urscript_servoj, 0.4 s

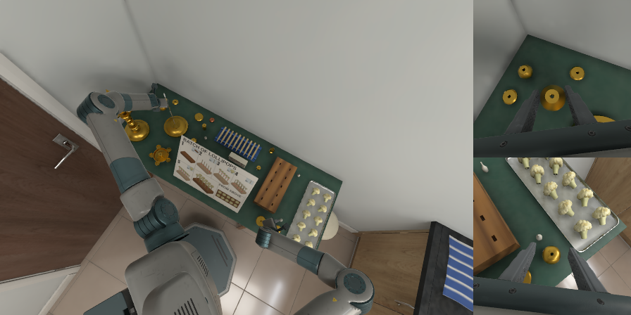R joints 94 4 -130 122 -131 77 -37, 510 -24 73, 49 -10 -87, -20 -98 0, 68. L joints 33 101 -89 81 67 -19 76, 274 934 55, 22 45 -87, 90 -44 0, 53. Torso joints 776. Base. Camera 214 106 1227, 24 25 -94, 87 -49 9
servoj([1.6455, 0.0679, -2.2691, 2.1249, -2.2905, 1.3482, -0.6413]) # right
rq_move(120) # right
servoj([0.5708, 1.7636, -1.5489, 1.4066, 1.1657, -0.3285, 1.3258]) # left
rq_move(150) # left
set_torso([0.776])
set_base([0.000, 0.000, 0.0000])

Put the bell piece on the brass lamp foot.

servoj([1.6477, 0.0684, -2.2678, 2.1264, -2.2884, 1.3481, -0.6421]) # right
servoj([0.5879, 1.9328, -1.4128, 1.5318, 1.3752, -0.4600, 1.0940]) # left
rq_move(170) # left
set_torso([0.775])
set_base([0.000, 0.000, -0.0004])
